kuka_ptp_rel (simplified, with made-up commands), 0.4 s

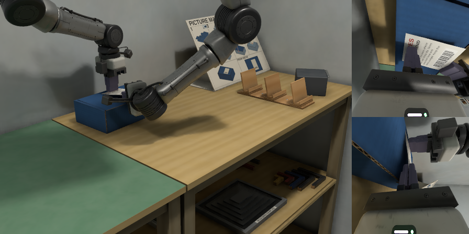R joints 8 24 -85 78 -78 -76 31, 323 -115 95, 99 0 -13, 13 5 99, 0. L joints 41 -6 -86 53 44 -70 -2, 427 -97 94, 0 0 -100, -93 -38 0, 0. Torso joints 671. Base. Camera -808 293 488, 83 -42 -37, -46 -89 -2

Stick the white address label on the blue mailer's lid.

R: PTP_REL {A1 -0.05, A2 0.21, A3 0.06, A4 0.56, A5 0.07, A6 -0.04, A7 -0.34}
R: GRIP(15.4)
L: PTP_REL {A1 -0.50, A2 -0.96, A3 0.00, A4 -2.54, A5 -0.09, A6 1.37, A7 -0.97}
